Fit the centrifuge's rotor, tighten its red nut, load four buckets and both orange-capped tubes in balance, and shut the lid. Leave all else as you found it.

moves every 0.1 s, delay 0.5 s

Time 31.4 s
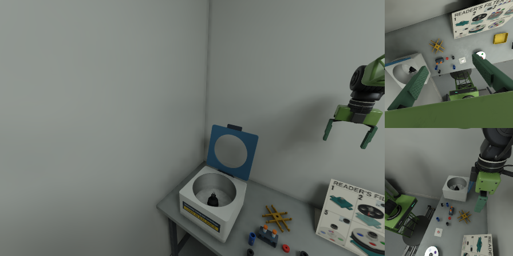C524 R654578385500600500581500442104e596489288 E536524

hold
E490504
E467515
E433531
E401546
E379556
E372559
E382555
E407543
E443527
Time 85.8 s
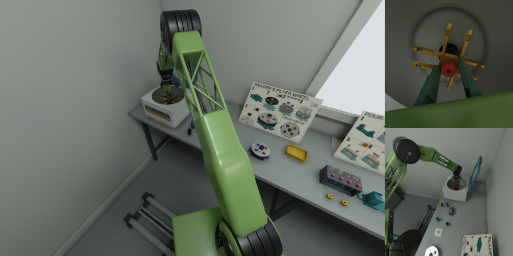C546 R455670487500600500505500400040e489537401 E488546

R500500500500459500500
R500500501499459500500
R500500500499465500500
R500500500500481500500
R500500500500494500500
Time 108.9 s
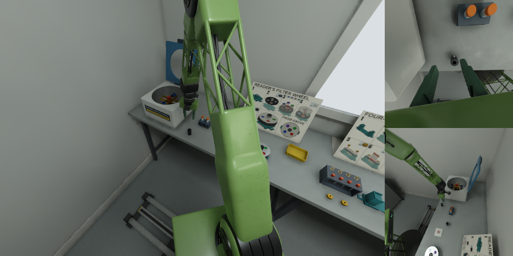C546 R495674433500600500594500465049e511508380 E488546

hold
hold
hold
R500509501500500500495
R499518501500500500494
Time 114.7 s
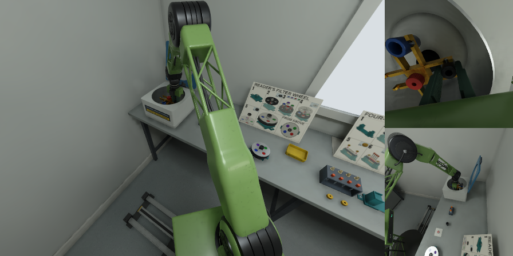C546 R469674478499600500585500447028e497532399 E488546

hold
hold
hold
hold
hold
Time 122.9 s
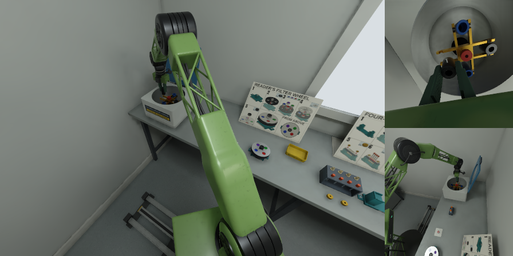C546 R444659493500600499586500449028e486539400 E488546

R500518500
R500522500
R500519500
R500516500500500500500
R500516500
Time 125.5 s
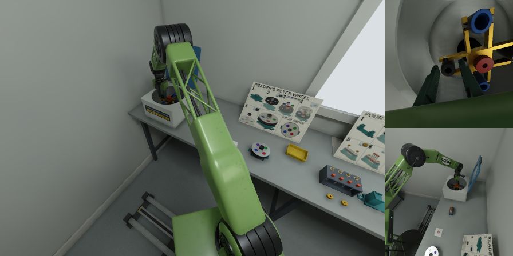C546 R442670495500600500585500447042e482547405 E488546

R547492473500520500500
R548497473500519500500
R548501473500518499500
R548506473499517499500
R547511473499517500500
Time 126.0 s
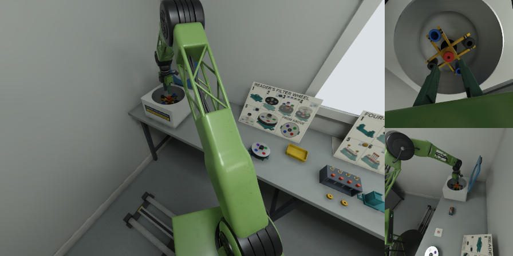C546 R457654485500600500561500421039e493528395 E488546

R547515475500517500500
R545519475500517500500
R543522476499517500500
R542527477499517499500
R539531479500516499500
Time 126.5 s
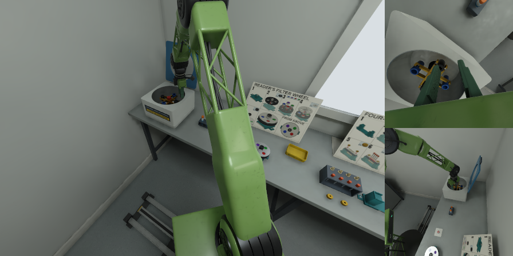C546 R483653470500600500530500405039e508514386 E488546

R533530482500514500500
R525525487500512500500
R515517492500507499500
R506507496500503499500
R502501499
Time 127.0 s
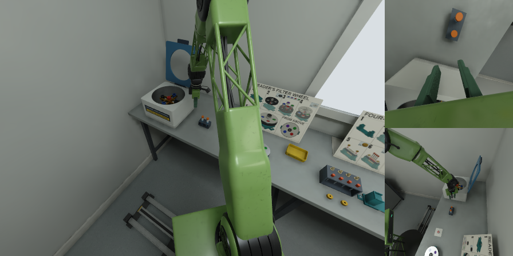C546 R507664457500600500498500400039e520511386 E488546

hold
hold
R499512500500500500494
R499524500
R500528501
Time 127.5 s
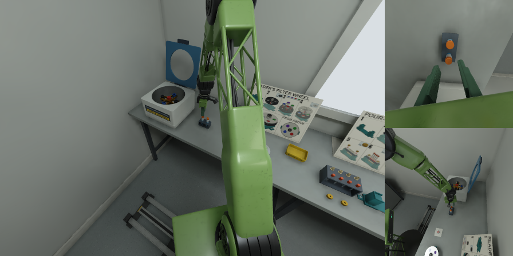C546 R518675451500600500480500402039e526514390 E488546

R500523500
R500513500
R500505500
hold
R500500500500500500475
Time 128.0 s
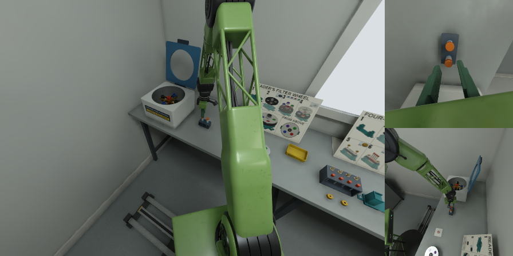C546 R518680451500600500480500402033e526517393 E488546

hold
hold
hold
hold
hold
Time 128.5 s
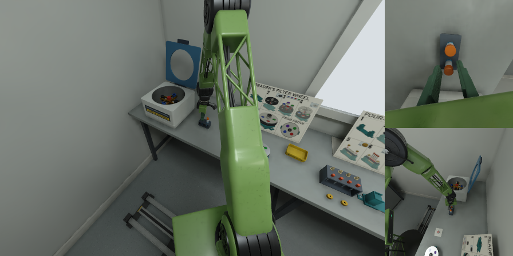C546 R518687451500600500480500402033e525521397 E488546

R500485500
R499470501
R496459503
R491457509
R484454517
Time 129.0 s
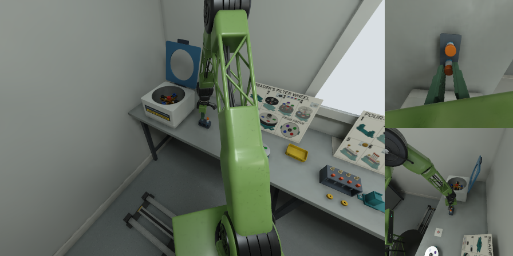C546 R518687451500600500480500402017e525521397 E488546

R477453522
R472455526
R470458528
R468462532
R465467534
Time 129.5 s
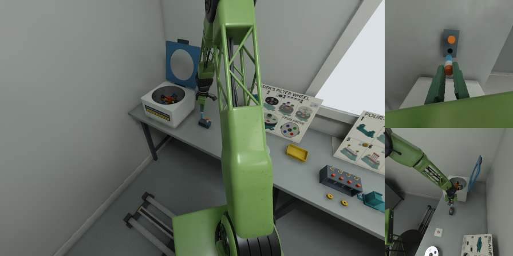C546 R516669454500600500480500402017e525512388 E488546

R462475536
R459482537
R457493538
R456501539
R457510538
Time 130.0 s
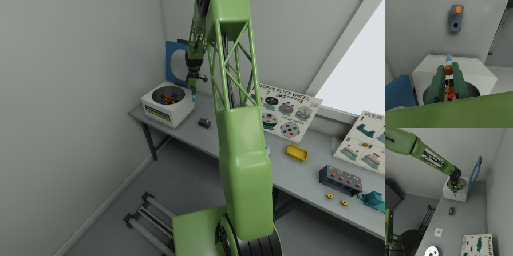C546 R500646469500600500480500402017e519508382 E488546

R459515536
R466516529
R475514521
R488508511
hold
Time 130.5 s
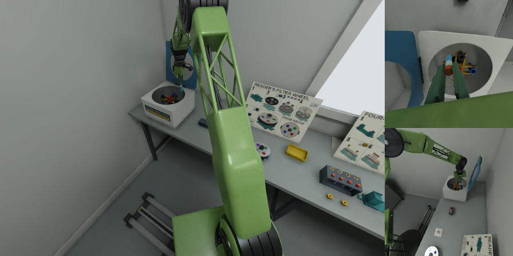C546 R477640489501600500480500402017e507519391 E488546

R500500500
hold
hold
hold
R500506500
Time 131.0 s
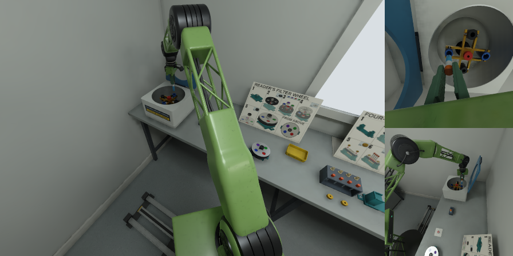C546 R464646500500600500480500402017e497534401 E488546

R500513500
R500516500499500500500
R500514500
R500515500
R500518500
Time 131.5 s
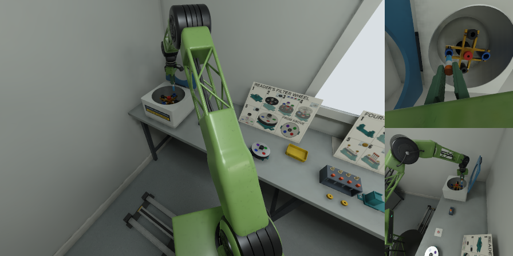C546 R464646500500600500480500402017e497534401 E488546

R500521500
R500522500
R500520500
R500518500
R500515500
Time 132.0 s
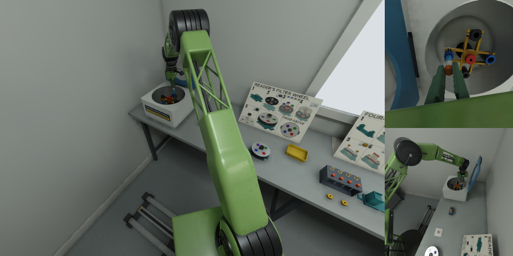C546 R464654500500600500480500402017e497537404 E488546

R500513500
R500507500
hold
R500500500
hold
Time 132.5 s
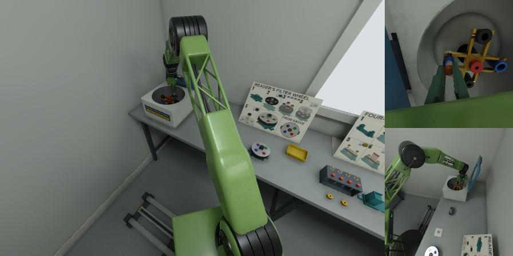C546 R464665500500600499480500402017e496542407 E488546

hold
hold
hold
hold
hold
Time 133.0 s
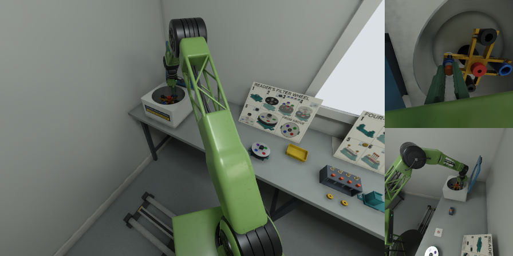C546 R464668500500600499480500402017e495544408 E488546

R500501500500500500512
hold
hold
hold
R500496499
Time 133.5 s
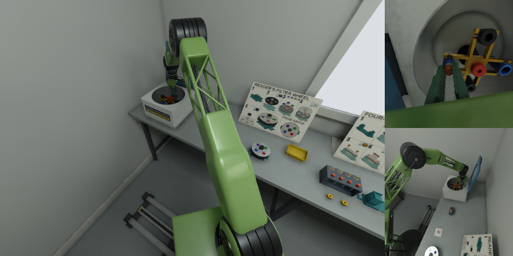C546 R464668500500600499480500402017e495544408 E488546

R502485498
R507476493
R520474482
R532478473500500500503
R539483467
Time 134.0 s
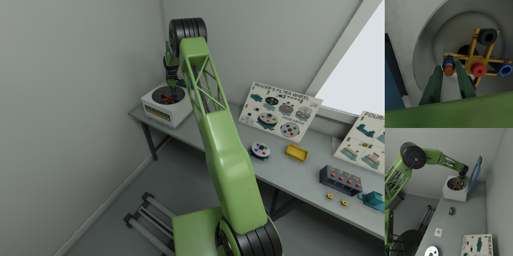C546 R464668500500600499480500402029e495544408 E488546

R540490465500500500504
R541496464
R542500465
R541505465
R541509465
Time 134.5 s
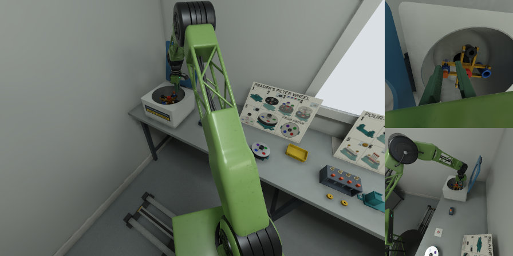C546 R474657492500600500480500402031e501532401 E488546

R540513465
R539516467499500500504
R538520467
R538523468
R536525469
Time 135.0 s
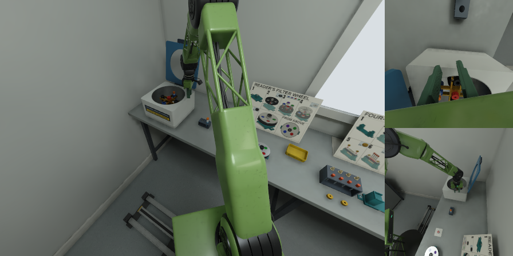C546 R496657473500600500480500402033e514516390 E488546

R532525471
R526521477
R518515484
R508508492
hold
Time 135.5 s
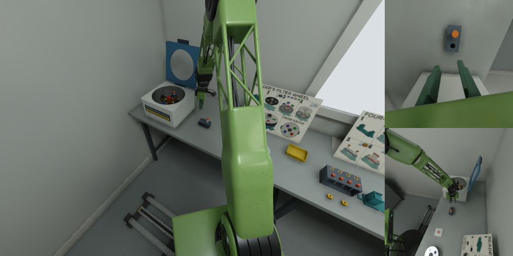C546 R517667455500600500480500402037e525511387 E488546

hold
hold
R500512501500500500496
R499524501
R499529501
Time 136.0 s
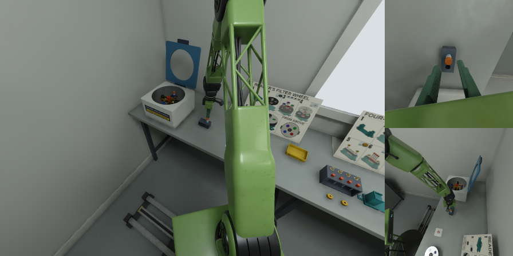C546 R527675446500600500480500402037e532512388 E488546

R500523500
R500513500
hold
hold
R500500500501500500476
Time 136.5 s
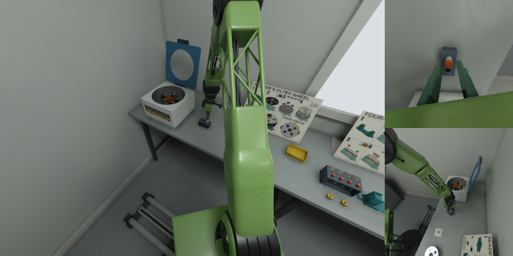C546 R527682446500600499480499402033e532515392 E488546

hold
hold
hold
hold
hold
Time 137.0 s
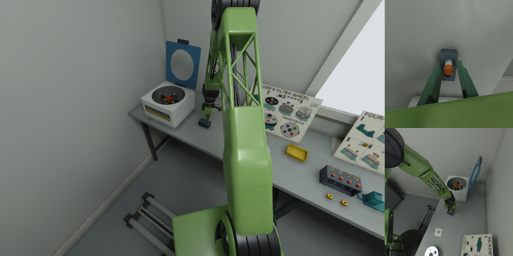C546 R527687446500600500480500402033e531519396 E488546

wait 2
R500486500
R499471500
R495460501
R489459503
R478457505
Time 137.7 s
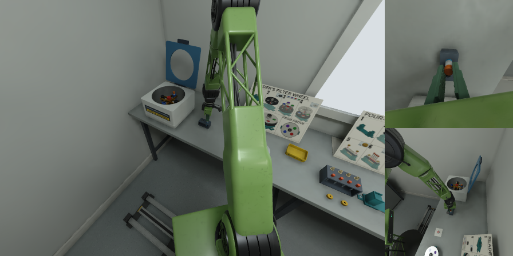C546 R527687446500600500480500402017e531519396 E488546

R469456507
R463458511
R460462512
R457466513
R454470514
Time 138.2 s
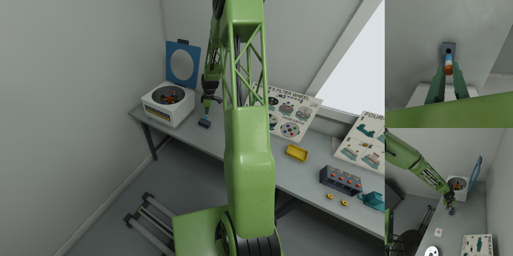C546 R523669447500600501480500402017e530510386 E488546

R452475516
R450480517
R448487519
R447493520
R447500520
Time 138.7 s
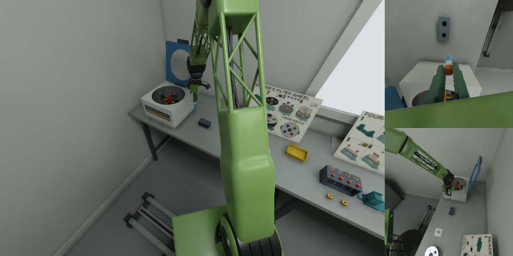C546 R502648453500600500480500402017e520502375 E488546

R447504520
R447509521
R450512520
R460512516
R471510511
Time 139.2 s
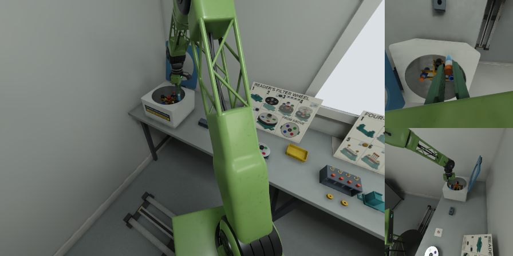C546 R474640463500600500480500402017e506505376 E488546

R485505506
hold
hold
hold
R500507500
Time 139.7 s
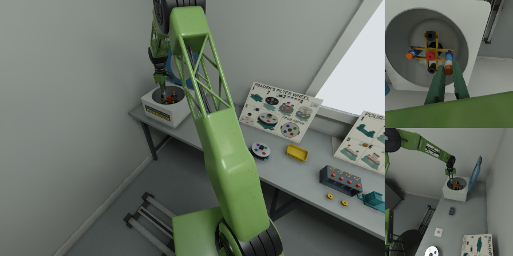C546 R449645472500600500480500402017e491518384 E488546

R500512500
R501515500499500500500
R501514500
R500516500
R500518500
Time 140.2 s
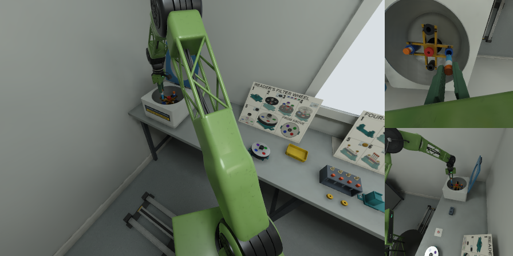C546 R447646473500600500480500402017e488520385 E488546

R500520500
R500521500
R500521500
R500519500
R500515499
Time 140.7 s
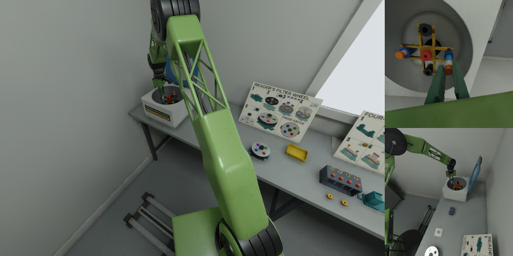C546 R447655473500600499480499402017e487523388 E488546

R500512500
R500507500
hold
hold
hold
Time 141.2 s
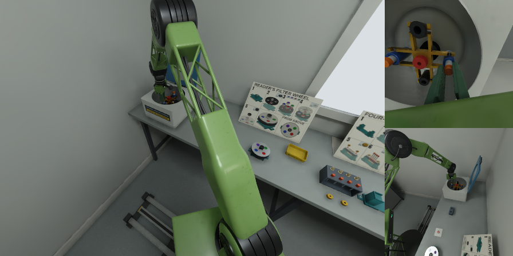C546 R447665473500600499480499402017e485529392 E488546

R500500500500500499512
R500500500
hold
hold
R500497500500499500500
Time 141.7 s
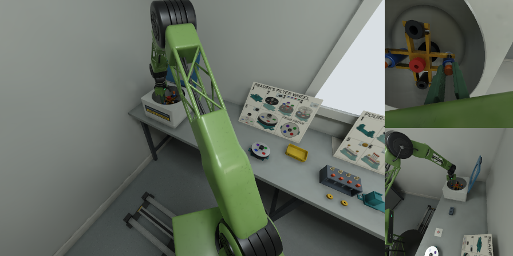C546 R447668473500600500480500402017e485530393 E488546

R501486501500498500500
R502472504500496499512
R506459510499489495500
R510452517499481491521
R513448522500478490500
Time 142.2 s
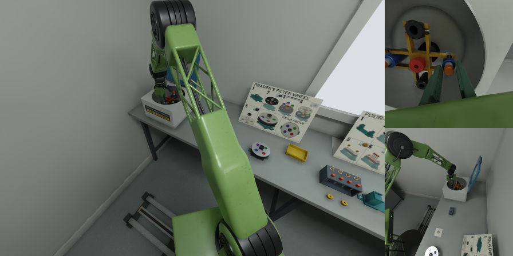C546 R447668473501600500480500402029e484530393 E488546

R514448524501478490511
R515449526501479490500
R515450527502480490511
R516450528503481491500
R516450529503481492510
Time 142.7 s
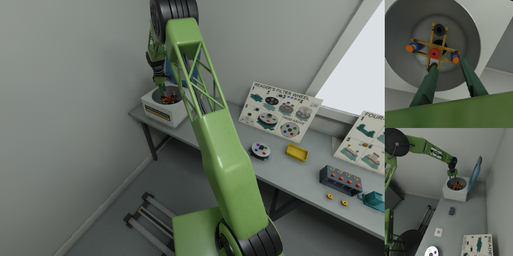C546 R450649478509600500501500400051e486526389 E488546

R518451530504481492500
R518452531505482492509
R519453532505483493500
R521455534505483493509
R523457535506483494500
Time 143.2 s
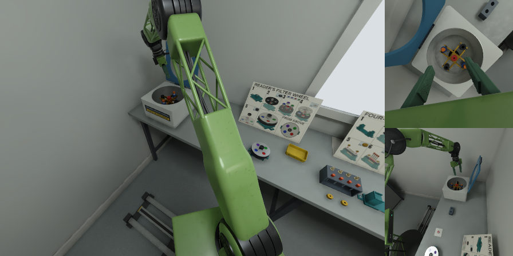C546 R458621493524596510538500408072e488522387 E488546

R522458536506483494508
R523459537506483495500
R524463537506485495505
R521470530505488496500
R515480523504491498500
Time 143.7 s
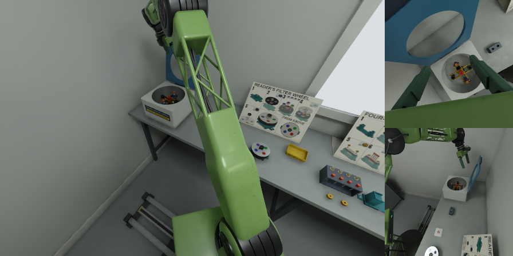C546 R469595510531591527566500425093e492520387 E488546

R508490513503495499500
R503496504
hold
R500500500500500500500
hold
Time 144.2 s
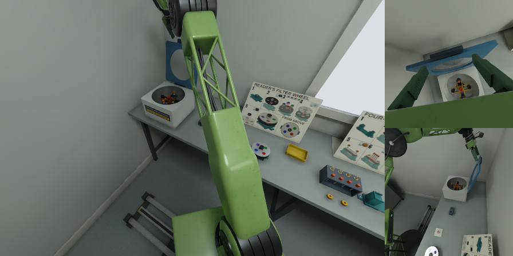C546 R480576528528586543584499446104e499521391 E488546

R500502501
R503510505
R506519510
R508523512
R507520510
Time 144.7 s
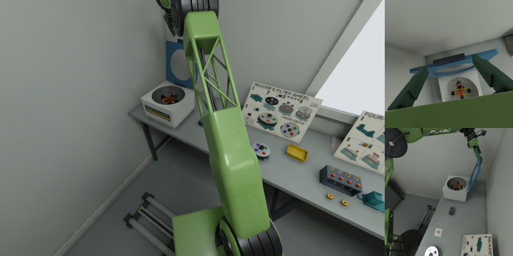C546 R481574530528585545586500448104e501522392 E488546

R504512506
hold
hold
R499499500500500500482
R500500500
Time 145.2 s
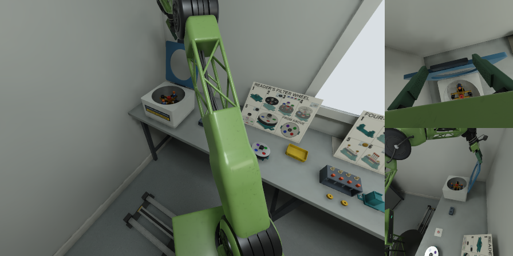C546 R484582534528585545585500448104e502525395 E488546

R500500500
hold
hold
hold
R493497487498500501494
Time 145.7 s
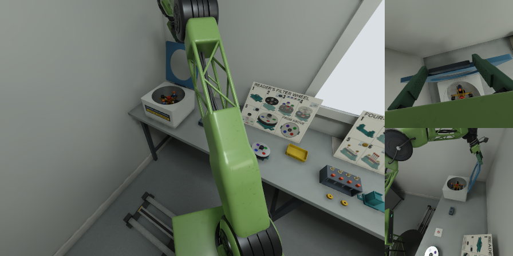C546 R484584535528585545585500448100e502526396 E488546

R484494473496500503500
R476494459494500504500
R473497454493500504500
R470501450492501505500
R470505450491500505500
R471509452492500505506
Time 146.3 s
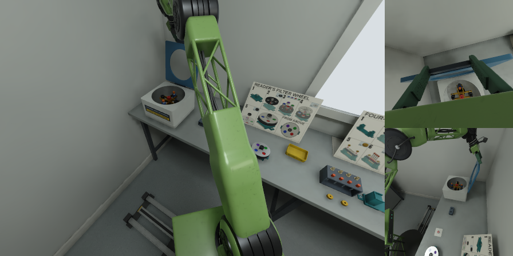C546 R482583532526586544586500449090e502525395 E488546

R471513452492500505504
R472517453491500505500
R473521454492500505506
R474525456492500505504
R475528458492500505500
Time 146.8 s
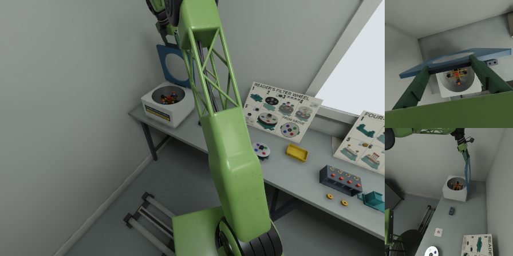C546 R468584507520592533585500448090e498513381 E488546

R476532460491501505506
R477535462492500505500
R479539465493500504504
R482541469494500504500
R484543472495500502500
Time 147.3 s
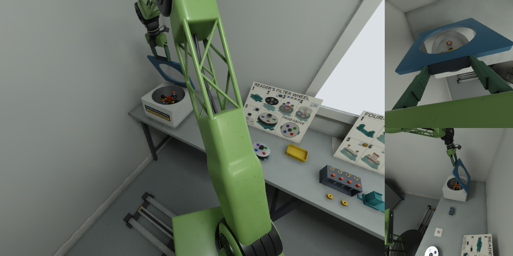C546 R453595483513597520586500449090e494505370 E488546

R485545475496500503506
R488544479496500501504
R490542483497500502500
R492539487497500502500
R494537489
